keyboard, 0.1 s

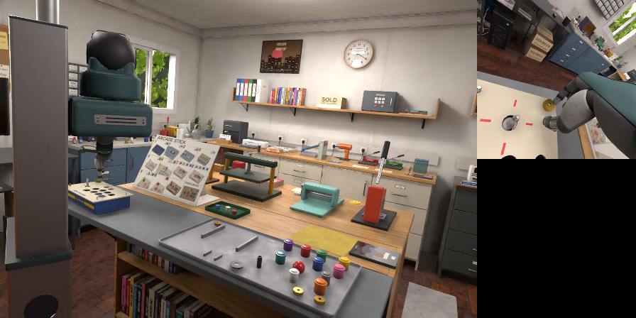R -588 368 1370, -1 100 1, -40 -1 91, 17, tips 15 25 124, 16 70 125, 7 43 74. Base. Camera 452, 1 16 99, 100 -9 0

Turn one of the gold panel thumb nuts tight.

> a6 w5
